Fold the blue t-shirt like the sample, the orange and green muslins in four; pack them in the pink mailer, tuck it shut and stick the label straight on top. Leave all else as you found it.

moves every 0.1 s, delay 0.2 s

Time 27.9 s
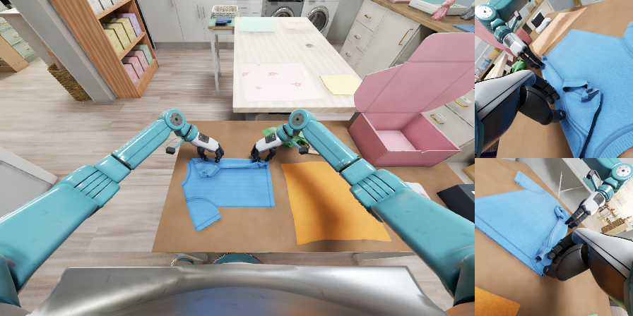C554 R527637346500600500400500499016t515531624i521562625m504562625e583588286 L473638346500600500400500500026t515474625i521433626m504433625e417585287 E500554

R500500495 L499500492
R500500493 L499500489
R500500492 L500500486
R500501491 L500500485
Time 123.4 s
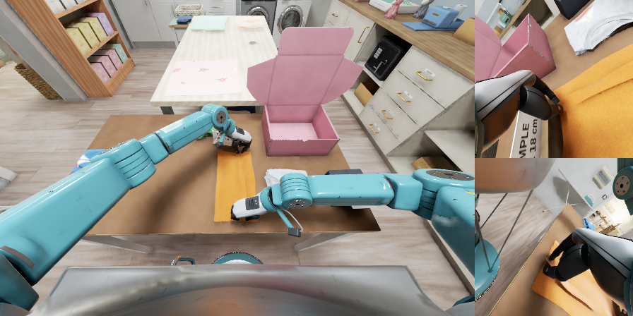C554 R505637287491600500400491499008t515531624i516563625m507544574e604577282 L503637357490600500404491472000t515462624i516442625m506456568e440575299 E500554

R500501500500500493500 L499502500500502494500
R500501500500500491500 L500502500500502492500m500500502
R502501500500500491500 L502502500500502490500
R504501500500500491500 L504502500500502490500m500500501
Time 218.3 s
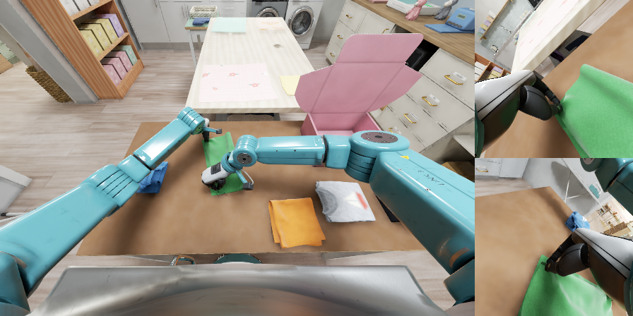C554 R481637314500600500400500495000t514538625i517550625m506545563e572570301 L466637375500600500507500400000t516460623i517446624m507455563e427587289 E500554

R499503500
R500503500
hold
L500500500
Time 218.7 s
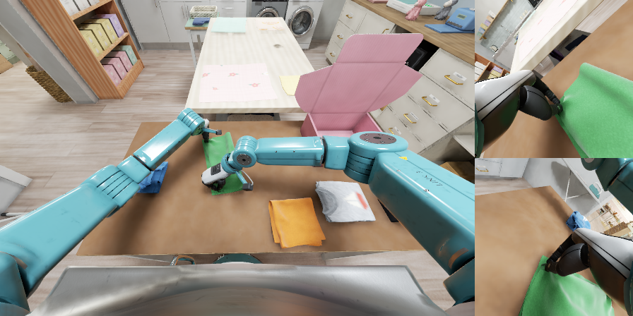C554 R481638314500600500400500495000t514538625i517550625m506545563e572571301 L466638375500600500507500400000t516460623i517446624m507455563e427588289 E500554

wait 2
Rt503517493i503484493 Lt501489496i502510496m500500501
Rt502506497i501497498m500499505 Lt500498499i500501499m500502503
Rt502493499i499514501m500498508 Lt500509501i499490501m499500506
Rt501489500i498517500m500500507 Lt499513501i498487501m499501507
Rt502487500i498518499m500500506 Lt500514501i499487501m500500505
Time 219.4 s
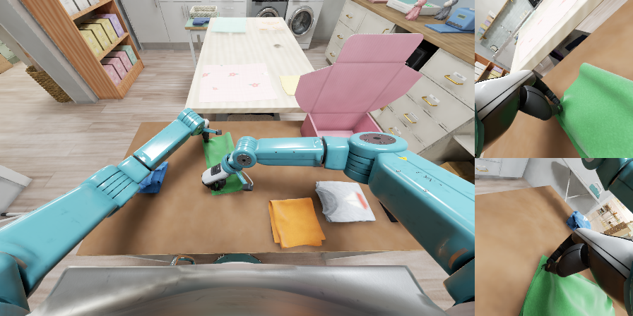C554 R481638314500600500400500496000t515536624i517556625m506543569e572571301 L466638375500600500507500400000t516464623i516442624m506456567e427588289 E500554

Rt500492500i499509499m500500502 Lt499508501i499493501m500500502
Rt500497500i499503500m500500502 Lt500503500m500500502
Ri500499501m500500502 Lm500500502
Li500501500m500500502
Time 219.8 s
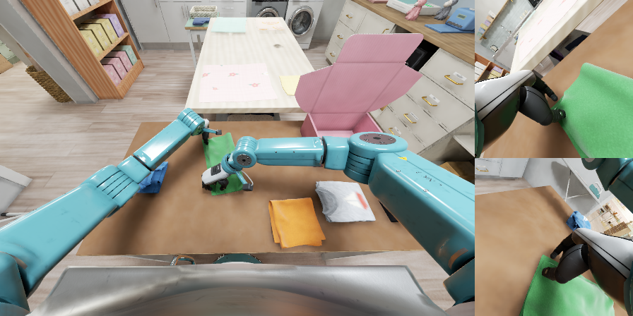C554 R481638314500600500400500495015t515526624i515569625m506544572e572571301 L465638375500600500507500400015t515474624i515432626m506456571e427588289 E500554

Lm500500502
Lm500500502
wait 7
R500495500500501500500 L500495500
R501489500500502500500 L499490500
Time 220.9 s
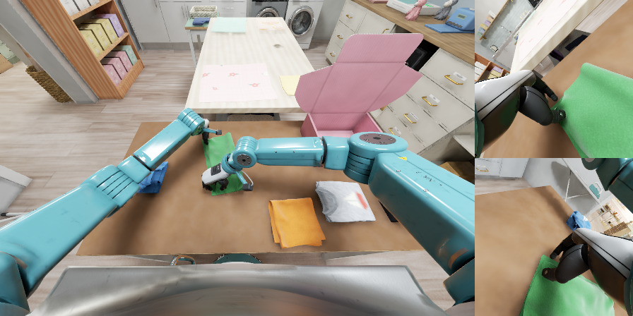C554 R481638313500600500400500496015t515526624i515567626m506544574e572571301 L466638375500600500507500400014t515474624i515433626m506457574e427588289 E500554

R502484501500503500500 L499484500500501499500
R503481502500505500500 L498482500
R506483504500507500500 L498484499500500498500
R510487506500509501500 L498488497500499497500
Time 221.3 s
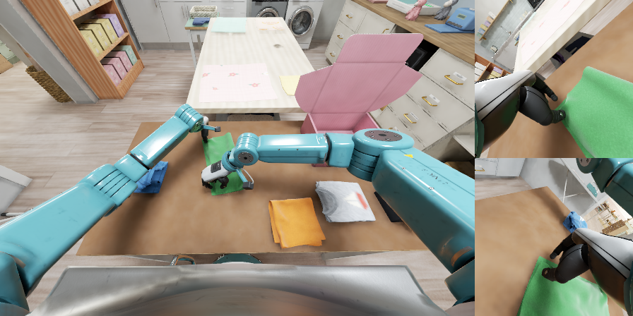C554 R482631314500600500400500502015t515526624i515567626m506544574e574568301 L465631375501600500506500400014t515474624i515433626m506457574e426586289 E500554

R514490508500512502500 L498491495500500497500
R517491511500514503500 L498492493500500497500
R520493513499516504500 L498493490500499497500
R521494514499517505500 L498494488499499497500
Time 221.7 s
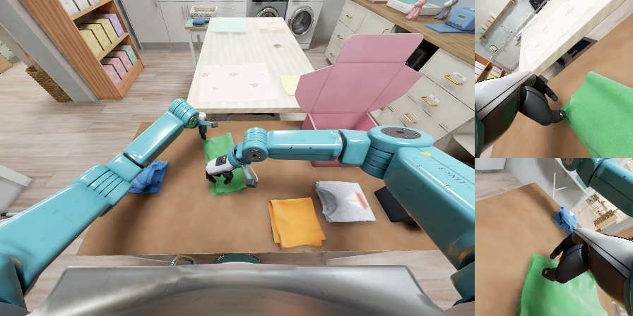C554 R487627317497600500401497517015t515526624i515567626m506544574e582567300 L464628373505600500506500400014t515474624i515433626m506457574e422587288 E500554

R520495515499518504500 L498496487499499497500
R517496516499518504500e517503492 L498497487500499497500
R512498517498517504500 L499498487500500497500
R508499517498516503500 L499499486500500498500
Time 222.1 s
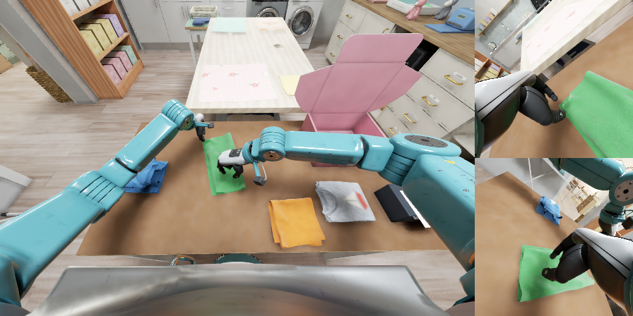C554 R496624324490600500411491545015t515526624i515567626m506544574e591568296 L464625367510599500508500400014t515474624i515433626m506457574e418589284 E500554

R505501517498516502500 L501500486500499498500
R502502517498516503500 L502502486500499498500
R501503518498516502500 L503503485500500498500
R501504519497515502500 L504504484500500498500
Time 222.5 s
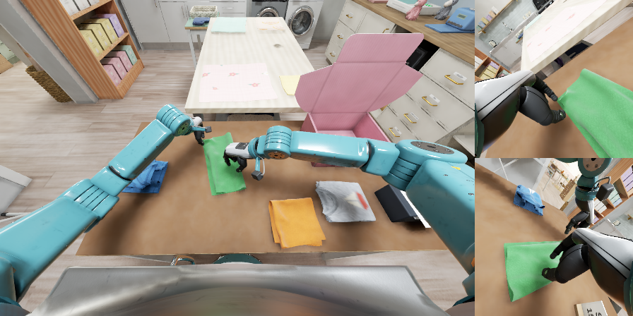C554 R497625332486599499424490564015t515526624i515567626m506544574e592571294 L464625361513599501508500400014t515474624i515433626m506457574e415591280 E500554

R501505521497515502500 L505505483501499498500e493505489
R500507521497516502500 L507506482501499498500
R500508522496516501500 L508507481501500498500
R500509522496515501500 L509508480501500498500
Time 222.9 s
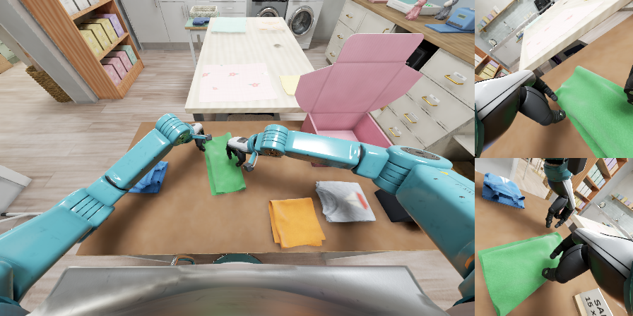C554 R497627339483599498439491579015t515526624i515567626m506544574e588575294 L467627355516599502509501400014t515474624i515433626m506457574e413594276 E500554

R501509521496514501500 L508509481501500498500
R500508519497512501500 L507508484501500498500
R500506515498509500500 L506506488501500499500
R500506510499507500500 L505505491
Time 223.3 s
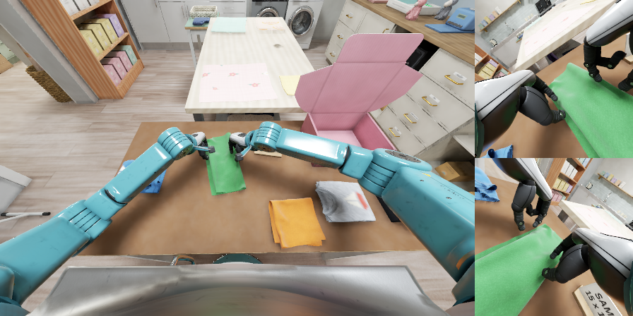C554 R497630348481598495456496590015t515526624i515567626m506544574e582578294 L470631347519598504509502400014t515474624i515433626m506457574e412598270 E500554

R500503505499504500500
R500501502
L500500500
hold
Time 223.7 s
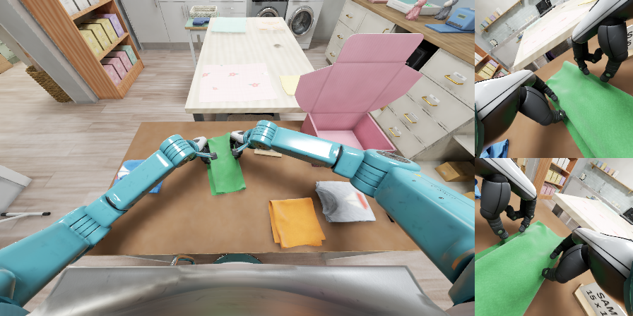C554 R497632351481598495462498592015t515526624i515567626m506544574e580578295 L471632345519598504509503400014t515474624i515433626m506457574e412599268 E500554

hold
R500502500t500499500i500501500 L501503500500499500500i500499500
R500505500 L501505501
R500507501 L502506501
R501507501500501500500 L502507501500499500500
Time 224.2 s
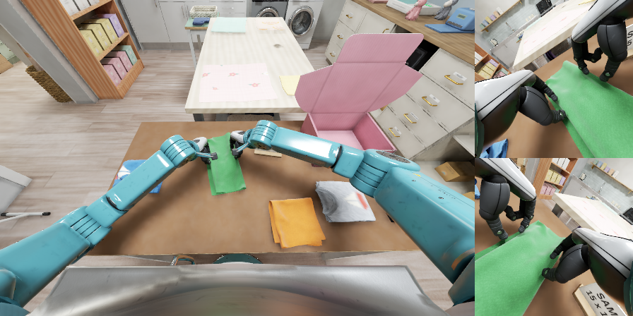C554 R497633351481598495462497592016t515525624i515568626m506544574e579579295 L472633345519598505510503401015t515474624i515432626m506457574e412599268 E500554

R501506501 L502507501
R501506501 L503506501500499499500
R500506501 L503506500
R500506500e500500500 L502506500500499500500
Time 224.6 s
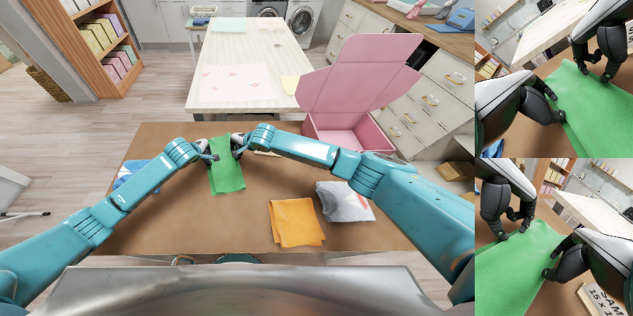C554 R498636352481598495463497593016t515525624i515568626m506544574e579580294 L473636345520598505511502401015t515474624i515432626m506457574e414600268 E500554

R500504500e500499501 L500504501
R501502501501501500500
L500500500
R500500500500500500500
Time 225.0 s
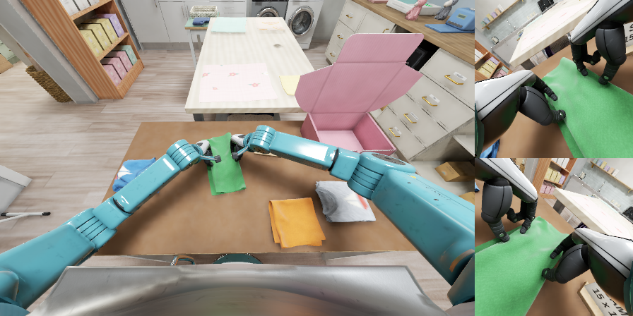C554 R498637352481598496463497593016t515525624i515568626m506544574e579580294 L473637345519598505512502401015t515474624i515432626m506457574e415601267 E500554

hold
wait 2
R500501500 L500501500
R500504499 L501504500
R499507499 L501505500
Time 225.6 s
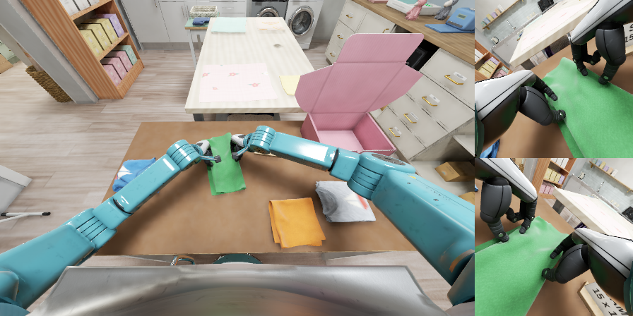C554 R498637352481598496463497593016t515525624i515568626m506544574e579580294 L473637345519598505512503401015t515474624i515432626m506457574e415601267 E500554

R498507500 L501503500
R498506500 L500502501
R499505499
L500501500
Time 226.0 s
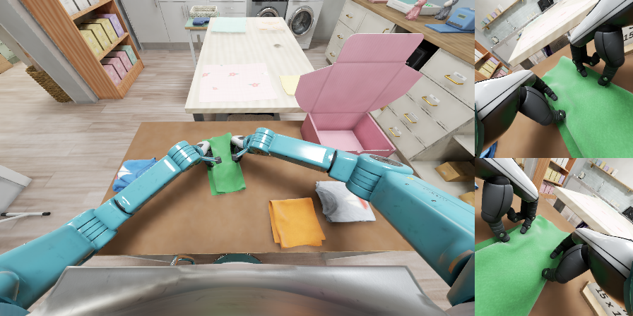C554 R497640352481598496463497593016t515525624i515568626m506544574e577581294 L473639345519598505512503401015t515474624i515432626m506457574e415601267 E500554

L501501500
L501502500
R500503500 L500502501
L500502501
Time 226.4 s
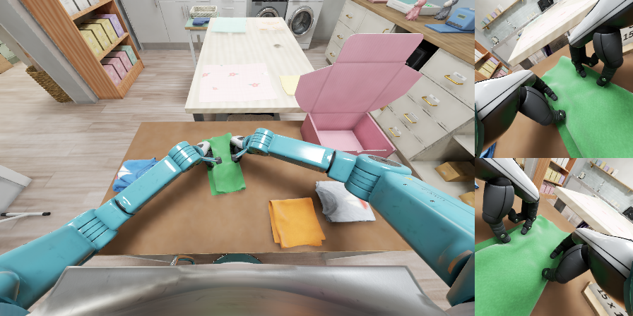C554 R497640352481598495463497593016t515526624i515568626m506544574e577581294 L474639345519598505512503401015t515474624i515432626m506457574e415601267 E500554

Lt500501501
L500502500
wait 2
Rt500502501i500497500 Lt500497500i500503500
Rt500504500i500494500 Lt500494500i500506500
Rt500505500
Rt500506500i500494500 Lt500494500i500506500
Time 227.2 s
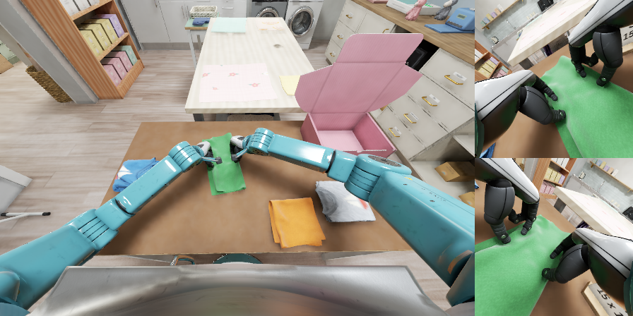C554 R497640352481598495463497593014t515526625i515566626m506544574e577581294 L474639346519598505512502401013t515473625i515434626m506457574e415601267 E500554

Ri501494500 Lt500494500i501506500
Rt500505500i501494500 Lt500494500i501506500
Rt499506500i500494500 Lt500494500i501507500
Rt499506500i500494500 Lt499494499i500507499
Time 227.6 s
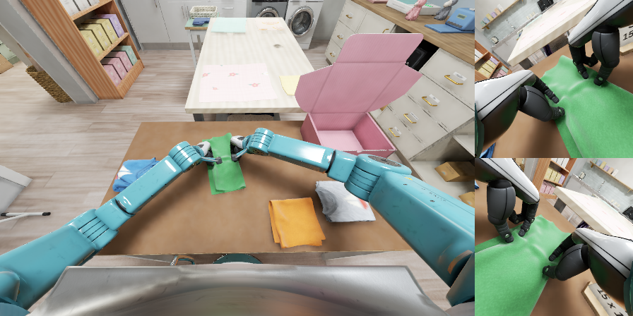C554 R497640352481598495463497593005t516531625i516559626m506544574e577581294 L474639346519598505512503401003t516466625i516441626m506457574e415601267 E500554

Rt499506500i500493500 L500503501t499493499i500507499
Rt499507499i501493498 Lt499493499i501506499
Rt499507499i501492498 Lt500498500i501505499
Rt499507499 Lt500499499i501506498
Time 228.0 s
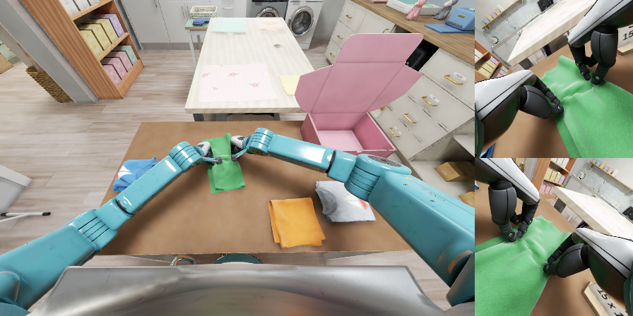C554 R497640352480598496463497593000t516536625i516552626m506544574e577581294 L474639346519598505512503401000t516462625i516446626m506457574e415601267 E500554

Rt499509498i501493498 Lt500493498
Rt500516495i502486495m500500497 Lt500486496i502512496m500500498
Rt501521492i503481492 Lt501480493i503518493m500500497
Rm500500497 Lt501479492i503520492m500500497
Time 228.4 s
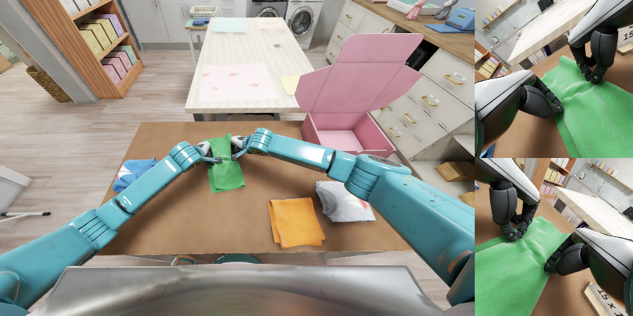C554 R497639352480598496463497593000t516538625i517551625m506544574e577581294 L474639346519598505512503401000t516462625i516447626m506457574e416601267 E500554

Rm500500497 Lm500500497
Ri503481491m500500497 Li501519492m500500497
Rm500500497 Lm500500497
Rm500500497 Lm500500497
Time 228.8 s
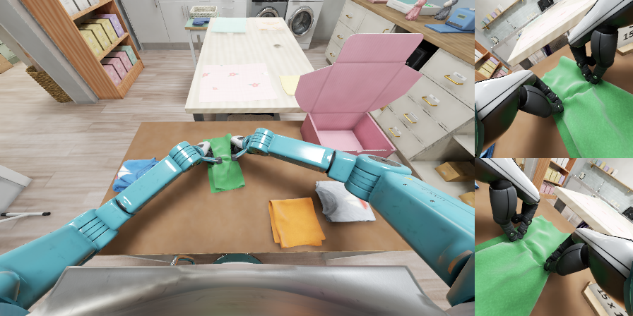C554 R497640352480598496463497593000t517538625i518550625m506544569e577581294 L474639346519598505512503401000t516461625i519448626m506457570e415601267 E500554

Rm500500497 Lm500500497
Rm500500497 Lm500500497
Rm500500497 L499503500m500500497
R501504500
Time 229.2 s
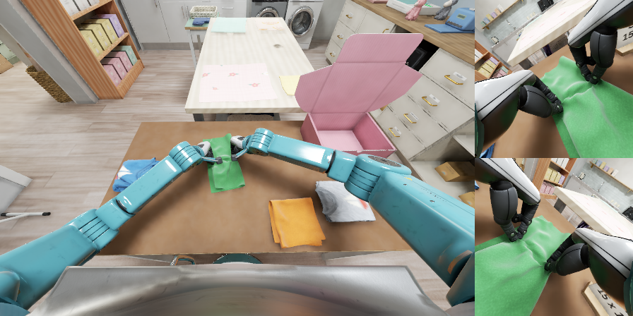C554 R497640352480598496463497593000t516539625i517551625m506544566e577581294 L474639346519598505512503401000t515461625i518448626m506456566e416601267 E500554

Rm500501498 Lm500499498
hold
Lm500499499
R501503500 L499504500
hold
hold
R501504500 L499503500
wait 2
R501502500 L499501500
R501499500 L499499500
R501495500 L499494500
R501490500 L499490499
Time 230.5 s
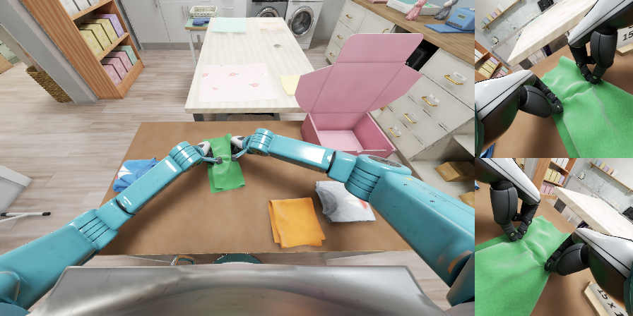C554 R497639351481598496463497593000t516539625i517551625m506545563e578581294 L474639346519598505512503401000t515461625i518448626m506455563e416601267 E500554

R500486500 L500487499501501500500
R501485500500499500500 L500486500
R501485500 L500485500
R501485500 L500485500
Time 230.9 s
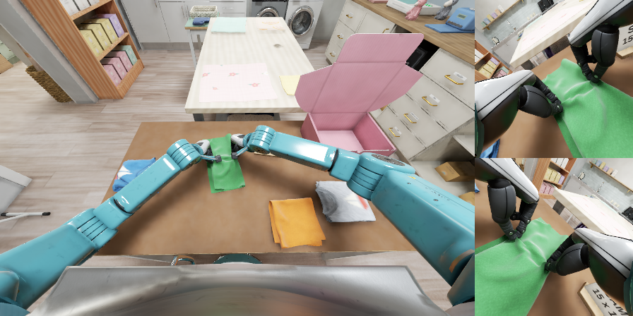C554 R497634351481598496462497593000t516539625i517551625m506545563e579579294 L474634345519598505511503401000t515461625i518448626m506455563e415601268 E500554

R500486500 L499487499500501500500
R500488500 L499489499
R500491500499499499500 L500491500
R500494500 L500493501
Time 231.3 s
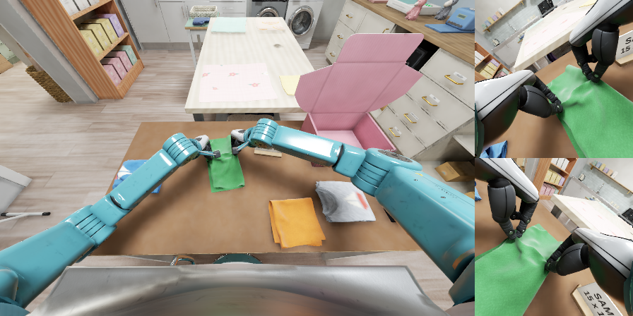C554 R498629351481598496462497593000t516539625i517551625m506545563e580577295 L474629345519598505510503401000t515461625i518448626m506455563e414599269 E500554

R500497500500500500500
hold
hold
hold
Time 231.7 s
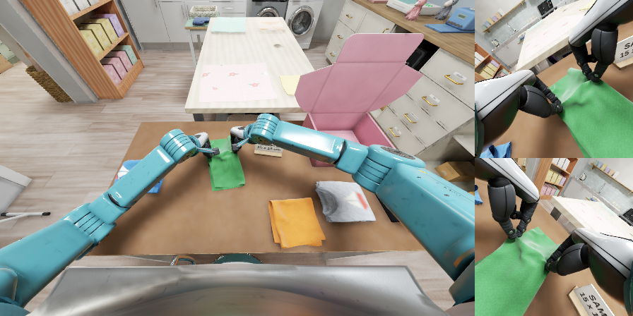C554 R498627351481598495462497592000t516539625i517551625m506545563e581576296 L473627345519598505510503401000t515461625i518448626m506455563e414599270 E500554

hold
hold
hold
hold
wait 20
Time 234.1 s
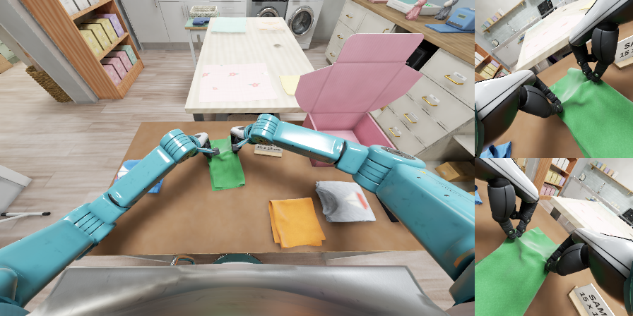C554 R498627351481598495462497592000t516539625i517551625m506545563e581576296 L473627345519598505510503401000t515461625i518448626m506455563e414599270 E500554

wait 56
R500502500 L500502500
R500505500 L500505500
R500508500 L500508500
R500510501 L500510500
R500512501 L500512500
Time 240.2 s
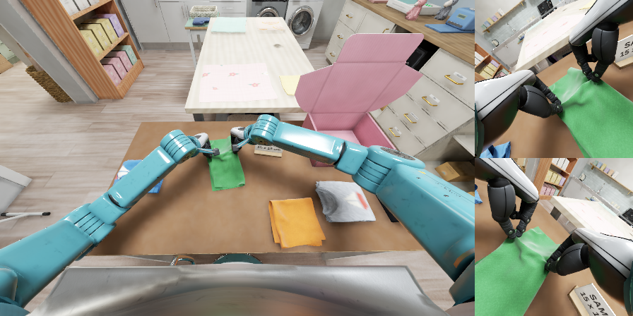C554 R498628351481598495462497592000t516539625i517551625m506545563e580577295 L473628345519598505510503401000t514461625i517448626m506455563e414599269 E500554

R500514500 L500514500500500501500
R500514500 L501513500
R500512500 L501512500
R500508500e499500500 L500509500
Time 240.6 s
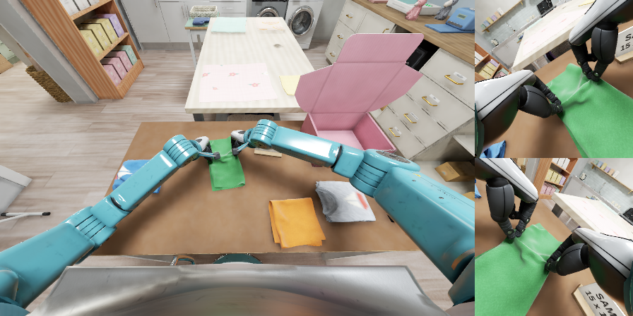C554 R498634351481598495462498592000t516539625i517551625m506545563e579579294 L474633345519598505510503401000t514461625i517448626m506455563e415601268 E500554

R500506500 L500506500
L500503500
hold
hold
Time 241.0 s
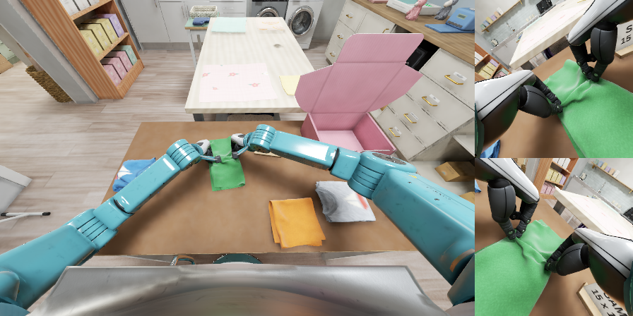C554 R498637351481598495462497592000t516539625i517551625m506545563e579580294 L474637345518598505510503401000t514461625i517448626m506455563e415601267 E500554

hold
Ri503481492 L500500500499500500500
Rt501508496i502492497m500500502 Lt502491497i501508497m500500502
Rt500488500i499515501m500499507 Lt501512500i498486501m500501507
Rt499475500i497531501m500500508 Lt501526500i498471501m500501507
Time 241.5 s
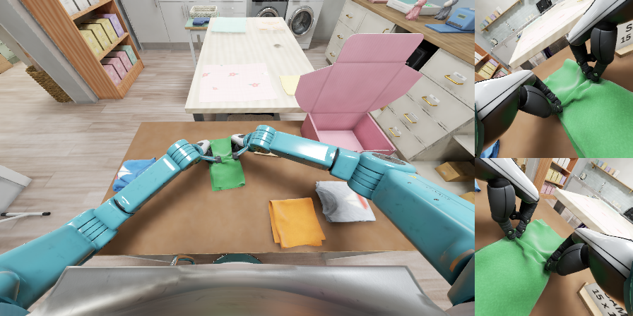C554 R498637351481598495462497592000t516538625i518549625m506545563e579580294 L474637345519598504510503401000t514461625i517447626m506455563e415601267 E500554

Rt499473499i497532500m500500506 Lt501530500i498470499m500500506
Rt499481499i498522498m500500505 Lt500520499i499480498m500500502
Rt500492499i500508499m500499504 Lt500508499m500500504
Li500499500
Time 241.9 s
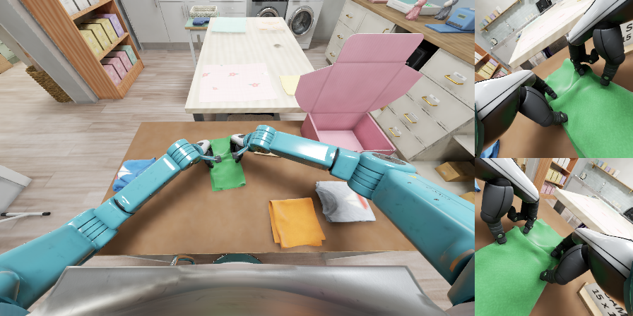C554 R498637352481598495462497592034t515513624i515580626m506544572e579580294 L474637345519598504510503401035t515487625i515419626m506456571e415601267 E500554

hold
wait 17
R500501501 L500501501
R500502501 L500502501500499499500
R499502501 L501502501
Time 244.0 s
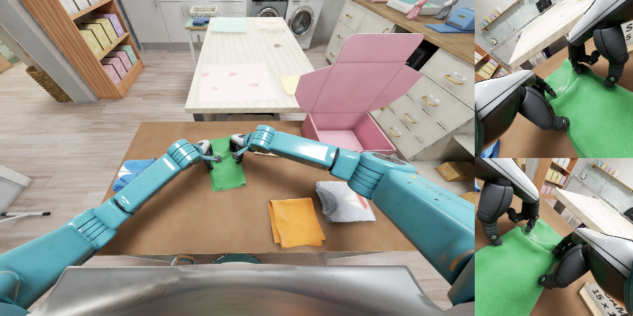C554 R498637352481598495462497592037t515511624i515582625m506543574e579580294 L474637345519598504510503401037t515489624i515418626m506456574e415601267 E500554

R499502501 L501502501
R499502501501499501500 L500502501500499500500
R499502501 L500502501500498500500
R500502500500500500500 L500502501
